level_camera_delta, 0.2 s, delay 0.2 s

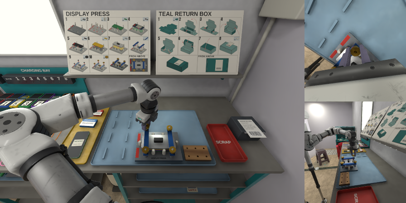R -31 473 408, -10 99 8, 56 -1 83, 27. Base. Head 0 38. Camera 562, 0 62 79, 100 0 0

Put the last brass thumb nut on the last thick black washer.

R500509500500500500491 B500500500
